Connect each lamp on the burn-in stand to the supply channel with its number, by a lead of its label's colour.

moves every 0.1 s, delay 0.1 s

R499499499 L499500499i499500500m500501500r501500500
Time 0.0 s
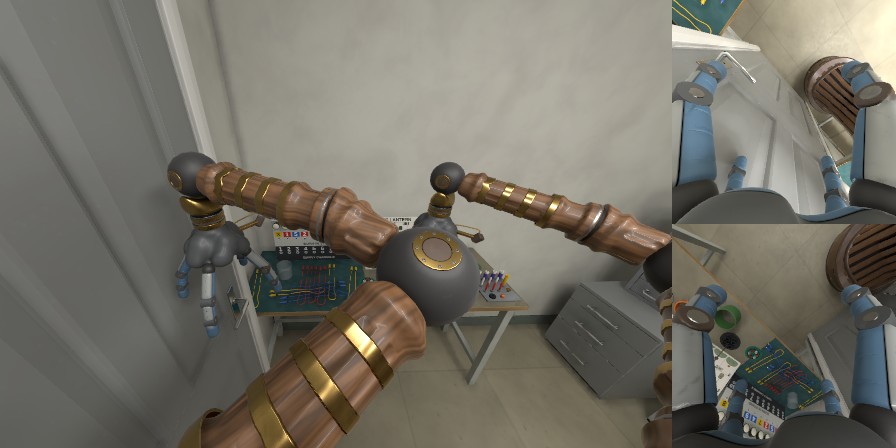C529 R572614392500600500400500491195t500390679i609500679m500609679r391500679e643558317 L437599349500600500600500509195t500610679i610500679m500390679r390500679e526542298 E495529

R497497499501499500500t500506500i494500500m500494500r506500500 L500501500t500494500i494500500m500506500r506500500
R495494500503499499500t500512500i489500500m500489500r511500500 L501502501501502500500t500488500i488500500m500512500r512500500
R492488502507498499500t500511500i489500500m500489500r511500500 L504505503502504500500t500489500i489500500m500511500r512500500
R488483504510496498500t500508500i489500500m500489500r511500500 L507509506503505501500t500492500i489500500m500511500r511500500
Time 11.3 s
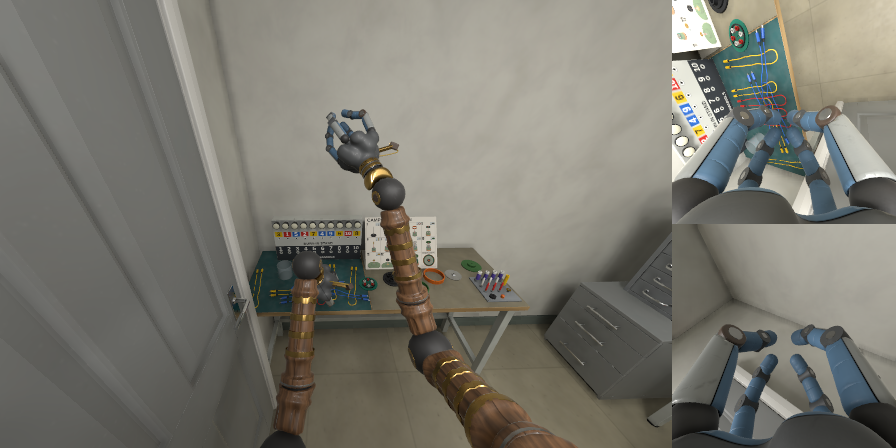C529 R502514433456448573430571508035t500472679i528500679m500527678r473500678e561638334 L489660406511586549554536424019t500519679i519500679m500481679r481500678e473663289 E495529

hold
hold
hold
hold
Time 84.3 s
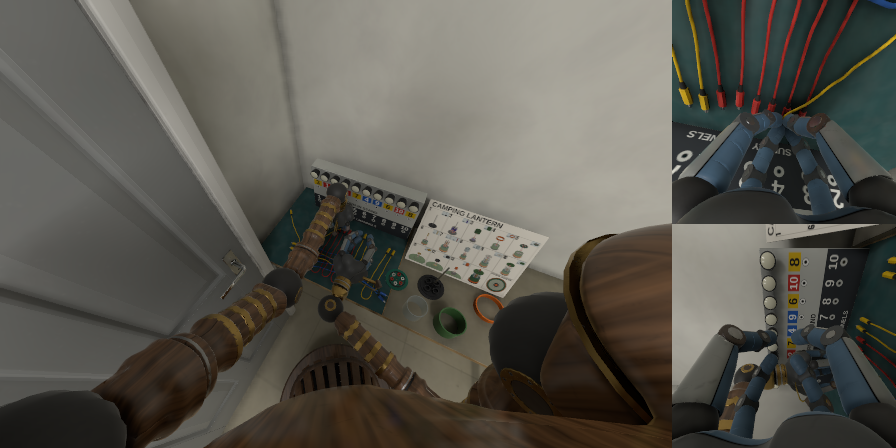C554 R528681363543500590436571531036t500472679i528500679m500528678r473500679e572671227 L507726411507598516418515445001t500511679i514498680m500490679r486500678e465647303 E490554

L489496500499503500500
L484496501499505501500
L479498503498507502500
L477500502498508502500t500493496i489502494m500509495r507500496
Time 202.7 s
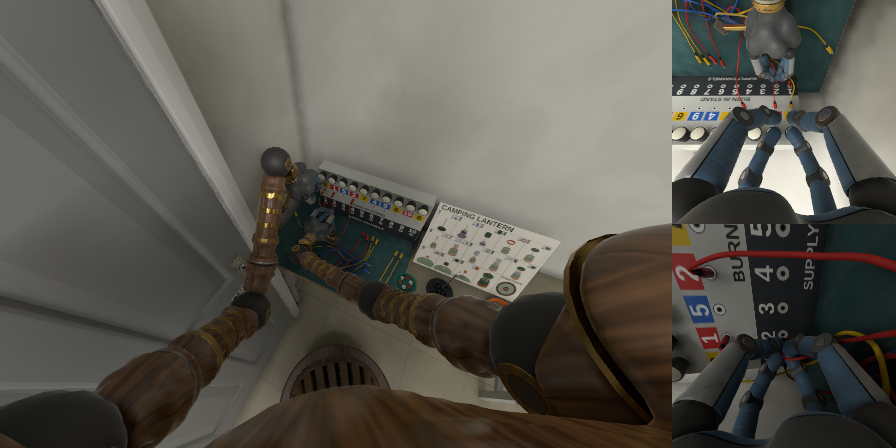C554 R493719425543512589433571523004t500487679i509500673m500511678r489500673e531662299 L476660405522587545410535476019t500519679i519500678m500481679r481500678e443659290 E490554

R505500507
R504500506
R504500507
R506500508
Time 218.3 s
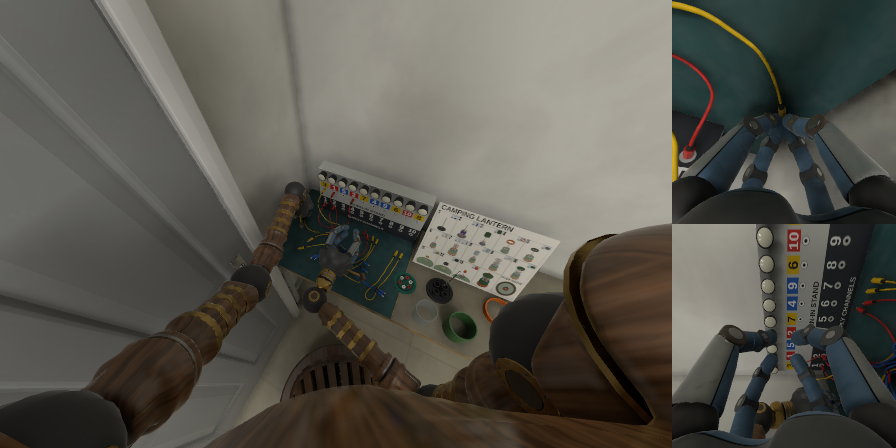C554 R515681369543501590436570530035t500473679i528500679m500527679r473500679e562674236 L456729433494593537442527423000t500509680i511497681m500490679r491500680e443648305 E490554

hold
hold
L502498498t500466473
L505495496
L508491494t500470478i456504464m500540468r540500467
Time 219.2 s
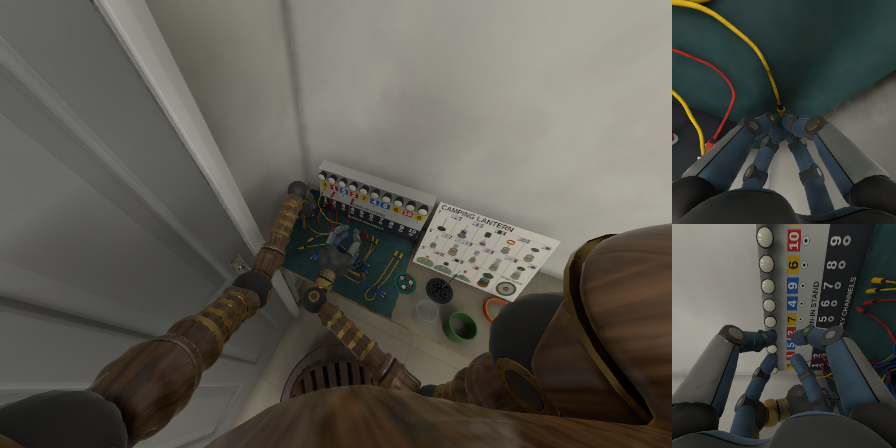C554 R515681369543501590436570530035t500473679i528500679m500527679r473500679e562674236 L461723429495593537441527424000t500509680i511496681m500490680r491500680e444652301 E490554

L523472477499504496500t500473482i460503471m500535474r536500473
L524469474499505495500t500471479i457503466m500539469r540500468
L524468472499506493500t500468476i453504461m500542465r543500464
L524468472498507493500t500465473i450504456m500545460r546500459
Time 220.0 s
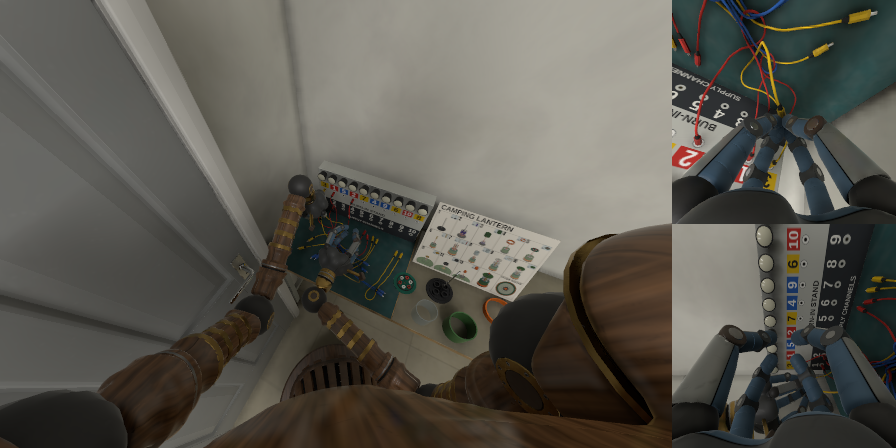C554 R514681370543500590435570530035t500473679i528500679m500527679r473500679e562674237 L482698409516592534435536433000t500509680i511496681m500490679r491500680e445661288 E490554

R477505510503496507500 L514486494498511488500
R471506514504495509500 L512489497498512487500
R467507516504494510500 L511490498498512487500
R469507514504494509500 L510492499498511488500
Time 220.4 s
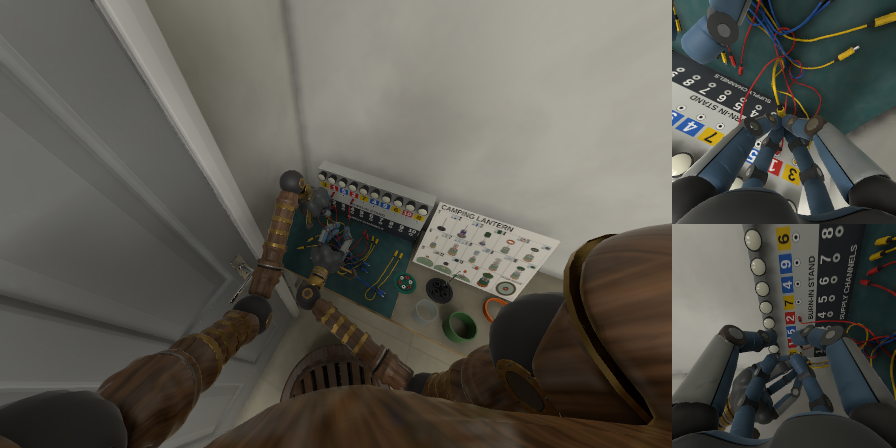C554 R504684375538500593427561530035t500473679i528500679m500527679r473500679e558675244 L490692405537589528432546443000t500509680i511496681m500490679r491500680e444660288 E490554

R474506511503495508500 L509493499498509490500
R482504508502496506500 L506495498499506493500t500470478i456504464m500540468r540500467
R489502505501498504500 L504495499500504496500t500476484i463504473m500533476r533500475
R495500502 L502497499500502498500t500481489i471504481m501525484r526500483
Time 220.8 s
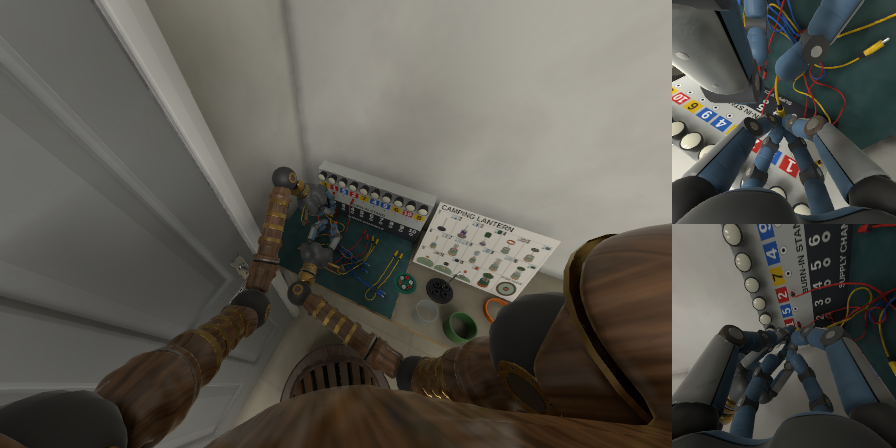C554 R493687380531499595418550527035t500473679i528500679m500527679r473500679e555675252 L494689404552583520432555451000t500509680i511496681m499490679r491500680e443659291 E490554

R499499500500499501500 Lt500482489i472504482m501524485r525500484
hold
Lm500524484
R500499500
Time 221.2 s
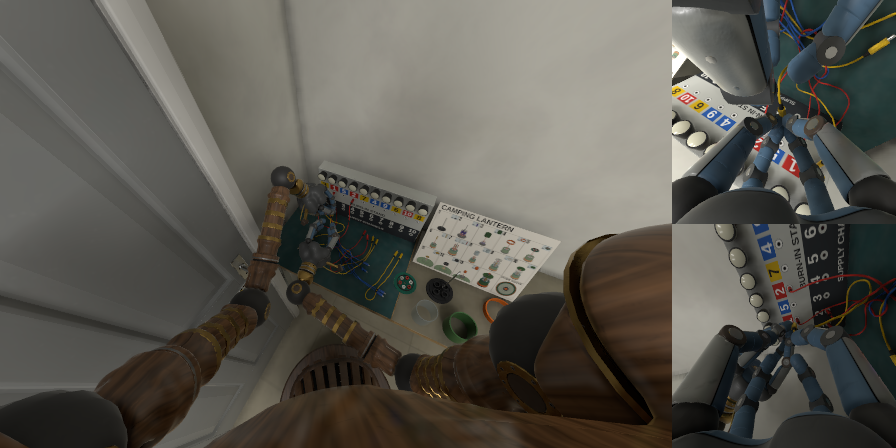C554 R491687381530500595417548527035t500473679i528500679m500527679r473500679e554675253 L495688405554582519432556452000t500509680i511497682m500490680r490500680e442658292 E490554

R502500504498498498500
R506500510497496496500
R509500516495494495500
R509501520494492495500t500501500i499500500m500498500r501500500
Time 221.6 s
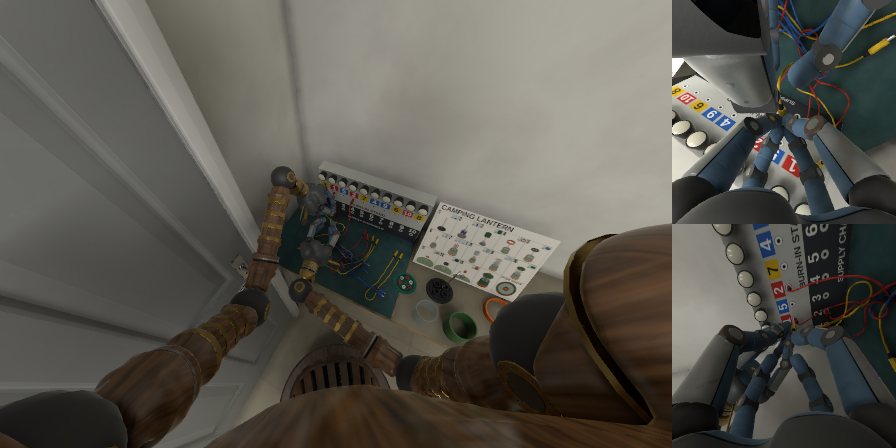C554 R492687383528501596418552523035t500473679i528500679m500527679r473500679e555675252 L495688405554582519432556452000t500509680i511497682m500490680r490500680e442658292 E490554

R508505519496494497500m500499500
R505508516499497498500t500503500i497500500m500497500r503500500
R502508514t500503498i496500498m500496498r504500498
R501507512t500510495i486500493m500486493r514500493
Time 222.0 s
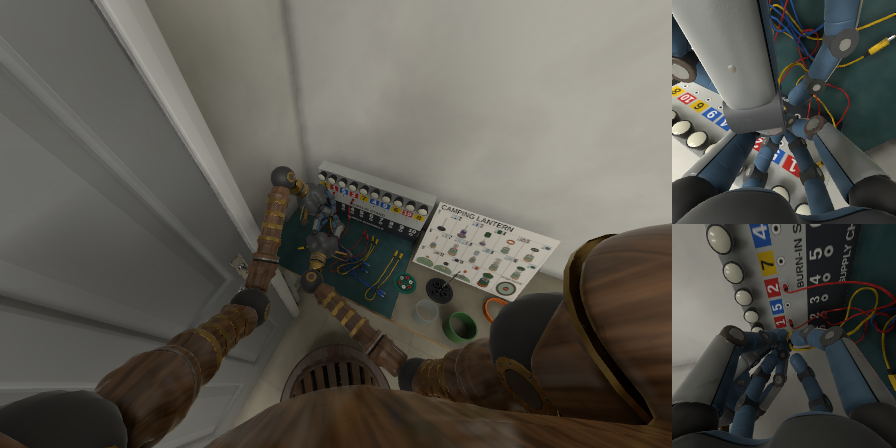C554 R495690392520505598419557513032t500474679i527500679m500526679r474500679e556675251 L495688405554582519432556452000t500509680i511497682m500490680r490500680e442658292 E490554

R501504509t500502500i497500499m500497499r503500499
R501501506t500507497i490500495m500489495r510500495
Rt500512493i482500490m500482489r517500490
Rt500499501i503500502m500502502r497500502 Lt500478486i467503477m501529480r530500479
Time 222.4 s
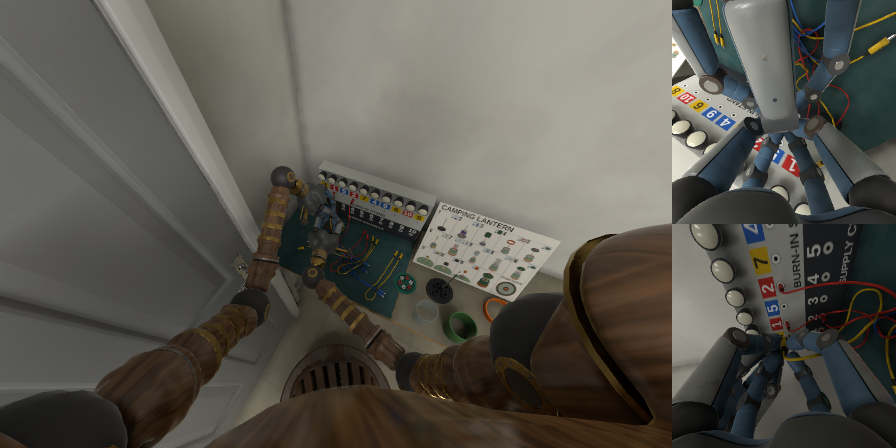C554 R495692396520505598419557513018t500480677i518500675m500517675r483500675e555675254 L495688405554582519432556452000t500509680i511497682m499490680r490500680e442658292 E490554

R500499500t500500501i500500501m500500501r500500501 Lt500475483i463503473m501533476r534500475
Rt500507497i490500495m500491495r510500495
Rt500514491i479500486m500480486r520500486 Lt500472480i459504468m501537471r538500470
Rt500512492i482500488r517501488 Lt500469478i455504463m500540467r542500466
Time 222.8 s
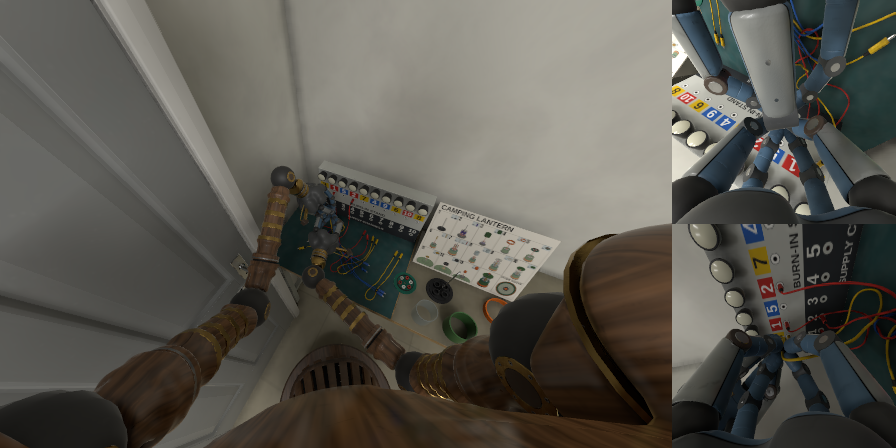C554 R495692397520505598419557513006t500486674i512500673m500511673r488499673e555675254 L495688405554582519432556452000t500509680i511496681m500490680r490500680e442658292 E490554

Rt500512493i483500489m500484490r517500489 Lt500467475i452504458m500544462r545500461
Lt500466473i450504456m500545460r546500459
hold
Ri483500489m500484489
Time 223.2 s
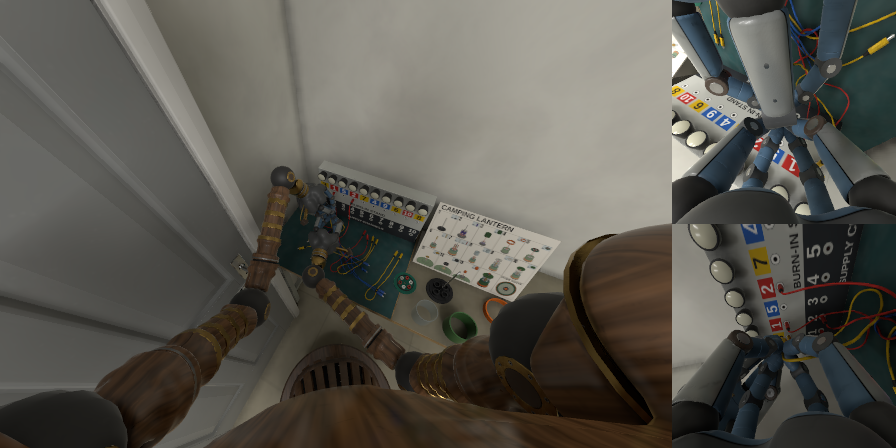C554 R496692397520505598419557513001t500487674i510500672m500508672r490500672e555675254 L495688405554582519432556452000t500509680i511496681m499490679r491500680e442658292 E490554

Rr517500489
Lt500466474
hold
Li451504457m501544461
Lt500476482i462504470m501533473r534500472
Lt500496493i488504488m501510491r510500490
Lt500511499i507504497m501491499r491500498
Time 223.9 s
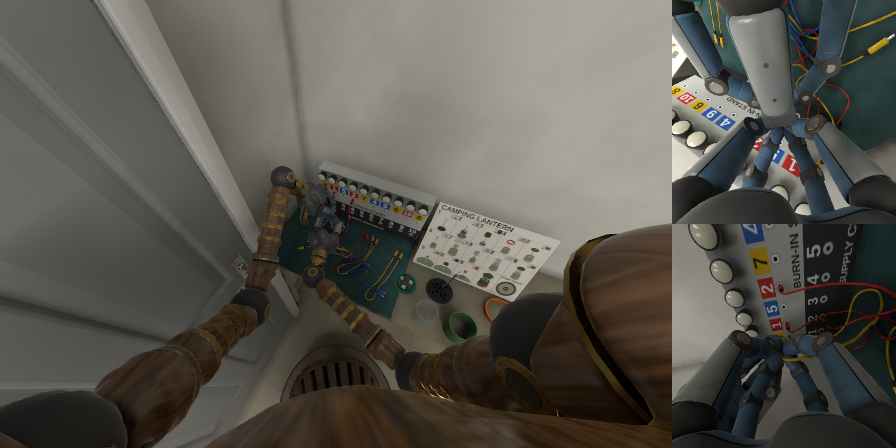C554 R495692397520505598419557513001t500487674i510500672m501507672r491500672e555675254 L495688405554582519432556452000t500509680i511496681m499490679r490500679e442658292 E490554

Lt500511500i509504499m501489501r489500500
Lt500508501i508503500
Li508503502
Li508503502m500498500
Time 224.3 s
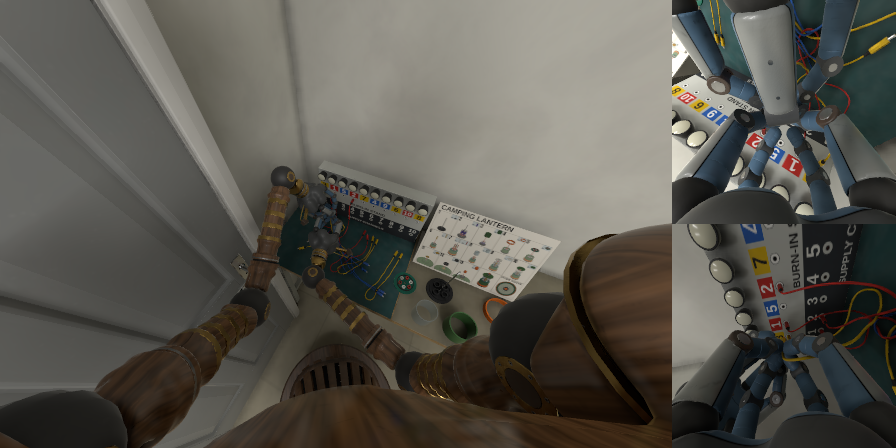C554 R495692397520505598419557513001t500487674i510500673m500508672r491500672e555675254 L495688405554582519432556452020t500520679i516498677m500480679r480500679e442658292 E490554

Li508504503
Li508504503
L500500498i508505504
L498498497i508505504
L496494496i508505504
L493488495i508506503
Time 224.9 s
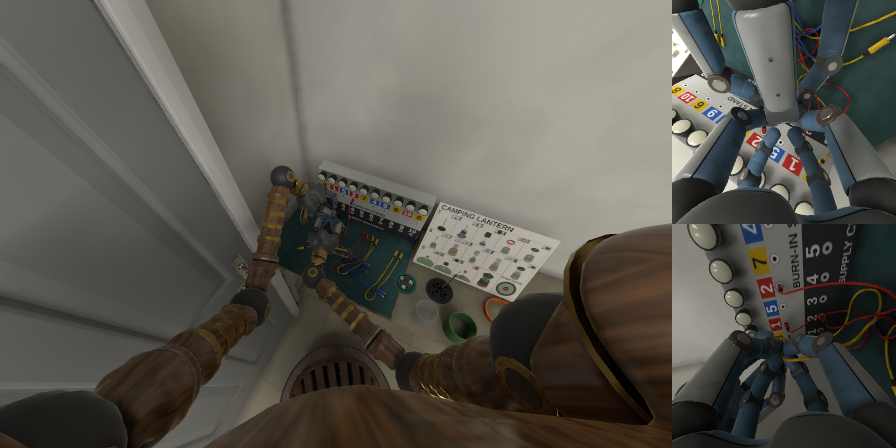C554 R495692397520506598419557513001t500487674i510500673m500508672r491500672e555675254 L494687405554582519433556452022t500521679i520498678m500479679r479500679e442658292 E490554

L491482495502501501500i502504501m500501500r501500500
Rt500513492i482500488r517500488 L491475495505501503500
R500500498499500500500 L492470495508501505500i496498499
R500504497499501499500 L494467495511501507500i496498499
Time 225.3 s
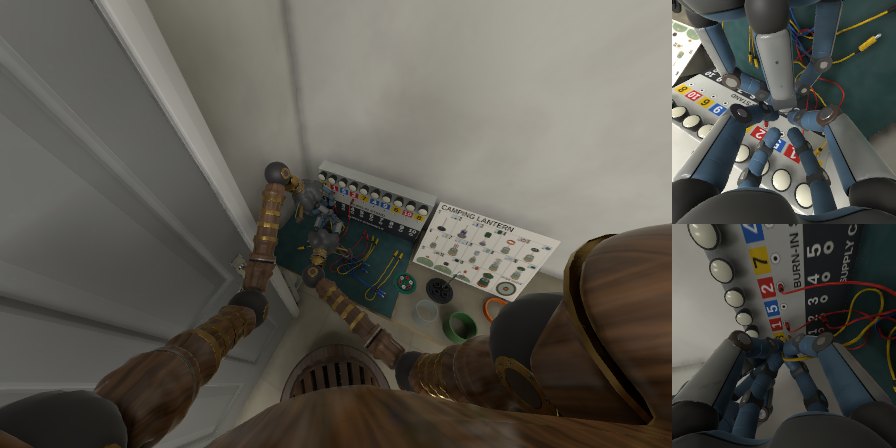C554 R495692397520505598419557513001t500487674i510500673m500508672r491500672e555675254 L491680403553582522431556454021t500521679i524502680m500480679r480500679e441659291 E490554

R499510497498503498500 L495465496513501508500
R498518498497506496500 L496464496514501509500t500499500i498499499
R498524500496509495500 L496465496514501509500
R499529505495510494500 L496465496514501508500
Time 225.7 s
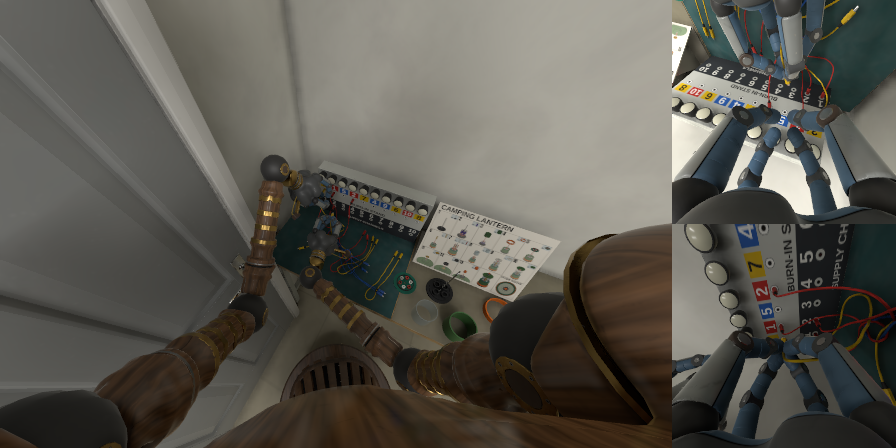C554 R495697397525507597422561515001t500487674i510500673m500508672r491500672e553675258 L488665402543582537424555466021t500520679i520500679m500480679r480500679e441660288 E490554

R501532512495510494500 L496465496514501508500
R505529520496508495500 L496467496513501508500
R508524525496506497500 L497471496511501507500
R511519528497504498500 L499478497508501505500
